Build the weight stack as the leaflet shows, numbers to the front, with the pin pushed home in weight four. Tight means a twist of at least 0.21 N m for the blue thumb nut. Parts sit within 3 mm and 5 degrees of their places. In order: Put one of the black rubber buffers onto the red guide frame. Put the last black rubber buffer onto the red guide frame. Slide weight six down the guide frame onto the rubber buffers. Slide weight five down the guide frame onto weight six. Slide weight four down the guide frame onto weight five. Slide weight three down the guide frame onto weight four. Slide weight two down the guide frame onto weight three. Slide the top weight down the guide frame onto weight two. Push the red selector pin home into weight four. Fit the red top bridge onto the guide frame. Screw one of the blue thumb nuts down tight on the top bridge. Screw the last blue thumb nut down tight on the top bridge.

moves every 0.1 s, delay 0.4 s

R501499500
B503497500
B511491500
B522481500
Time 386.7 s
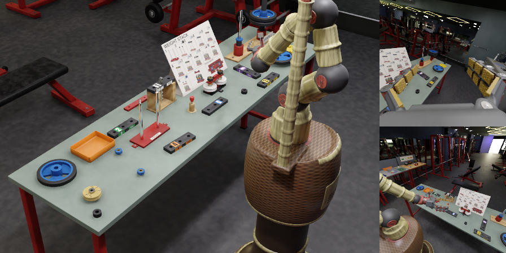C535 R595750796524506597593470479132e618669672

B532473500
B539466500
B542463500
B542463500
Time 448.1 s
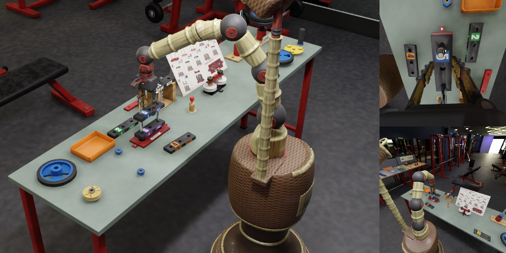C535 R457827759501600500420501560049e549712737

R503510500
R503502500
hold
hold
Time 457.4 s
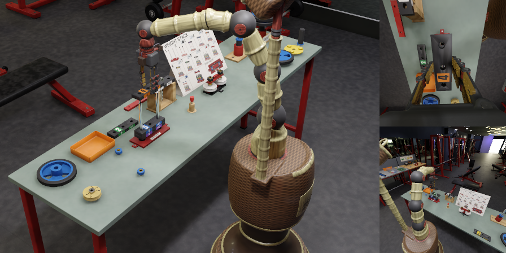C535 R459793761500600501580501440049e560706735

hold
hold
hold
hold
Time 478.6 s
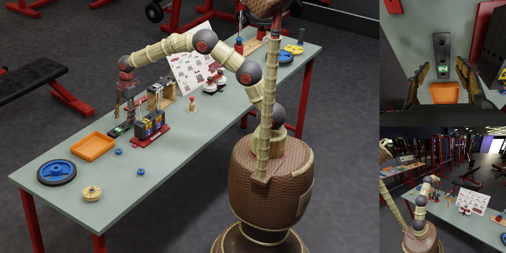C535 R426844774489598487579501438074e524733751

hold
R501506499500500500494
R499514499500500500489
R499518498
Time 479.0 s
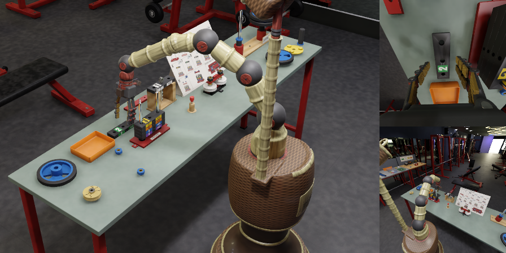C535 R426844774489598487579501438074e524733751

R499515499500500500484
R500513498
R500510498
R501506499
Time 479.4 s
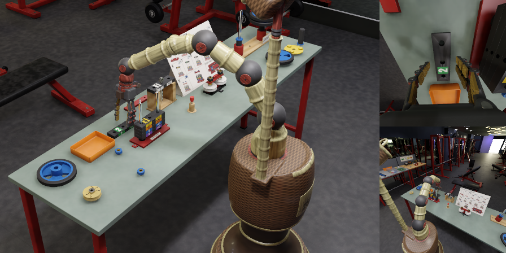C535 R425849774489599487579501438074e522735752

hold
hold
R501498500500500500480
R501498500
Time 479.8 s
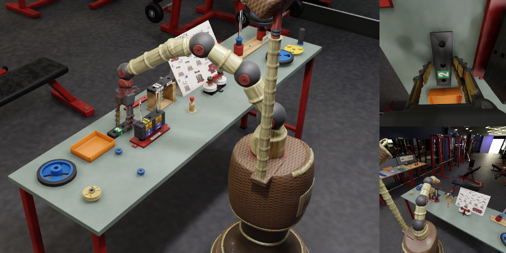C535 R424854773489599487579500438058e520737752

hold
hold
hold
hold
hold
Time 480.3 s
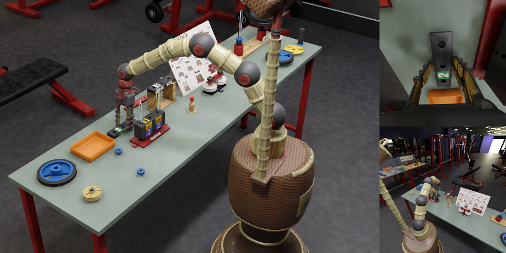C535 R424854773489599487579500438057e520737752

hold
hold
hold
R501488500
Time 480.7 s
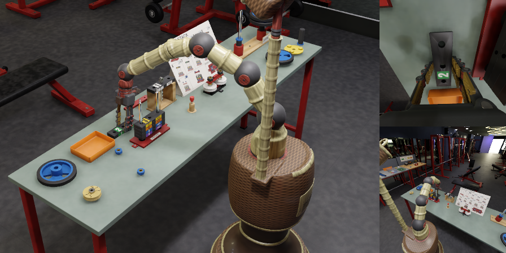C535 R424854773489599487579500438049e520737752

R502476500
R503462500
R506449499
R510440497
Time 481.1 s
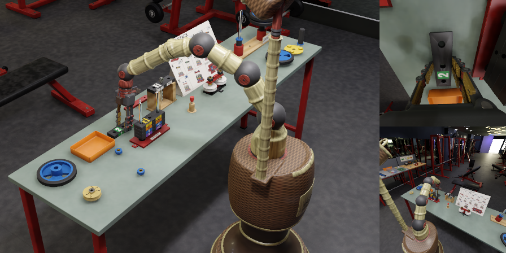C535 R424854773489599487579500438049e520737752

R511433497
R513431496500499500500
R514430496
R518432494500499500500
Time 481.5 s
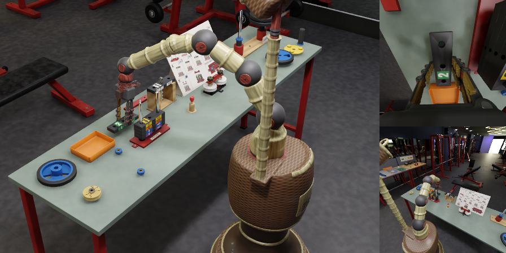C535 R426840773489599487579500438049e527729750

R523433493
R533439489500499500500
R541447486
R547463484499499500500
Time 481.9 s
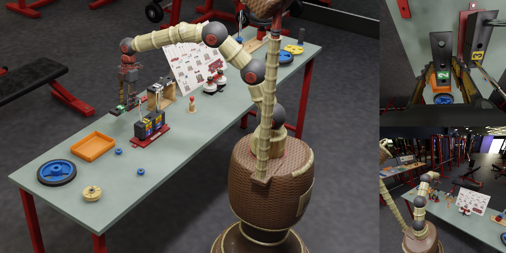C535 R431814771490599487579501439049e537719746

R548478484
R538494488
R524503492
R510505497
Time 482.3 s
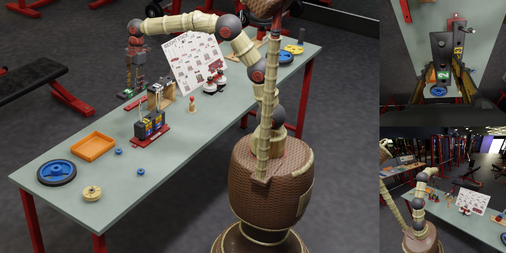C535 R445793766489599488580501440049e554709740

hold
R502496501
hold
hold
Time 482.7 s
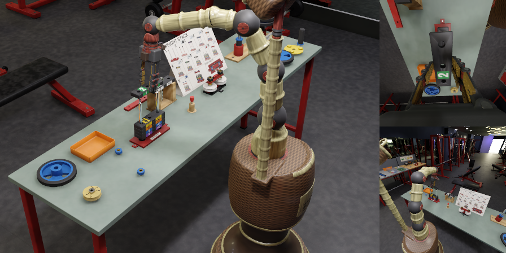C535 R459792761489599487580501440049e564706737

hold
hold
hold
hold
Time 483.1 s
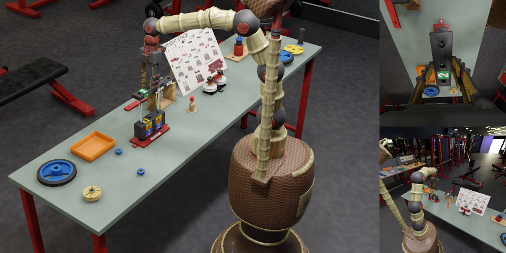C535 R459793761490599487580500440049e564706737

hold
hold
R502502500
R502509500
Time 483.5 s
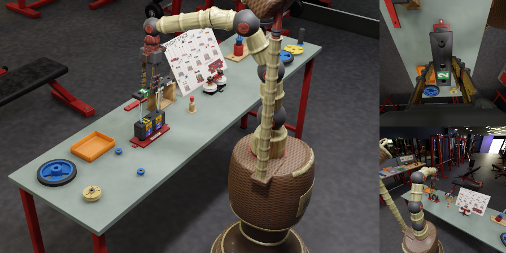C535 R459793761490599487580500440049e564706737

R502514500
R502514500
R502514500
R502516500
R502524500
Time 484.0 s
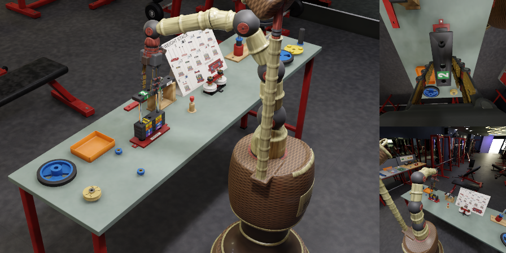C535 R459797761490599487580500440049e563706737

R502533500
R502539500
R502538501
R502530501
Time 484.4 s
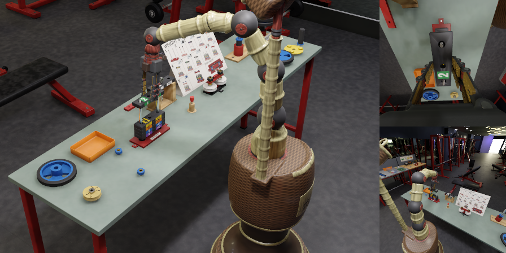C535 R459807761490599487580500440049e561707738

R502519501
R502510500
R503507500
R502502500
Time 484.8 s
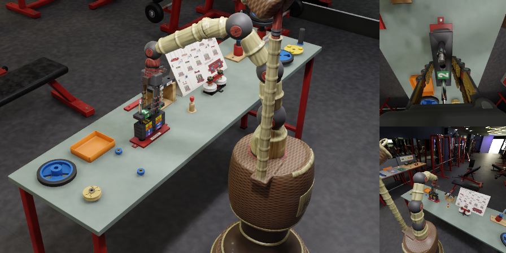C535 R458824761490599487580500440049e556711740

Re492499503
hold
hold
R501500500500500500514
